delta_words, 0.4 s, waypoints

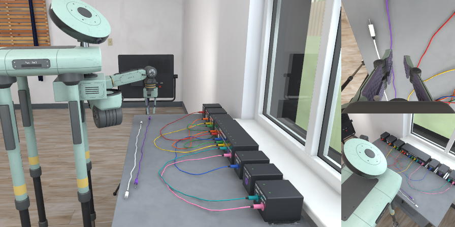R -124 495 1722, 0 100 -1, 100 0 -6, 23. Base. Camera 597, 0 29 96, 100 0 0

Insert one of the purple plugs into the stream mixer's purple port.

R left 16 down 12 away 41 tipaway 1 ccw 4
